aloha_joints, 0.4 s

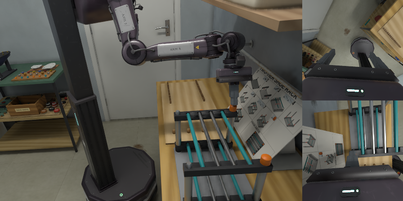R joints -8 23 38 87 37 -95 50, 262 -657 230, -19 -29 -94, -83 56 -1, 0. L joints 105 61 -118 125 -74 -2 152, 371 244 333, 0 0 -100, 0 -100 0, 110. Torso joints 946. Base. Camera -328 -1053 634, 46 74 -49, 82 -56 -8
[1.835, 1.065, -2.064, 2.182, -1.284, -0.043, 2.651, 1.00, -0.136, 0.402, 0.666, 1.527, 0.639, -1.650, 0.868, 0.00, 0.946, 0.000, 0.000, 0.000]

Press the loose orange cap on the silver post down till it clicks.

[1.834, 1.044, -2.060, 2.174, -1.286, -0.037, 2.664, 1.00, -0.102, 0.362, 0.682, 1.451, 0.626, -1.564, 0.856, 0.00, 0.945, 0.000, 0.000, 0.000]
